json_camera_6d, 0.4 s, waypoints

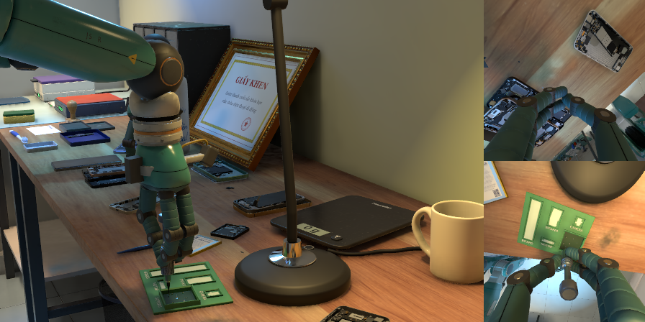R -99 117 862, 3 97 25, 62 18 -77, 4, tips 0 -11 145, 12 10 146, -12 11 146. L -222 3 1385, -17 98 0, -34 -6 -94, 0, tips 0 5 145, 12 -3 147, -12 -5 146. Base. Camera 391, -2 -97 -25
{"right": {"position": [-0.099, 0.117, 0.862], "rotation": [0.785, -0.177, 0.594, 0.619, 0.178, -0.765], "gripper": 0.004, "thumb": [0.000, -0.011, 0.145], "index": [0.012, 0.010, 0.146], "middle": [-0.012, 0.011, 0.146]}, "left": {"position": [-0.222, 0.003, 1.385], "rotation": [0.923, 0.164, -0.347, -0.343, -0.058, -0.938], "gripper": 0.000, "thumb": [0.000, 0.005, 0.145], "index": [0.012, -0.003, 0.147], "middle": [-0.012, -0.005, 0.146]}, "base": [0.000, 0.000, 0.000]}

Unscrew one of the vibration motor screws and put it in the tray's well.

{"right": {"position": [-0.099, 0.121, 0.863], "rotation": [0.782, -0.178, 0.597, 0.622, 0.174, -0.763], "gripper": 0.000, "thumb": [0.000, 0.010, 0.134], "index": [0.012, -0.006, 0.138], "middle": [-0.012, -0.005, 0.139]}, "left": {"position": [-0.222, 0.003, 1.384], "rotation": [0.923, 0.165, -0.347, -0.342, -0.058, -0.938], "gripper": 0.000, "thumb": [0.000, 0.003, 0.144], "index": [0.012, -0.001, 0.146], "middle": [-0.012, -0.004, 0.145]}, "base": [0.001, 0.000, 0.000]}
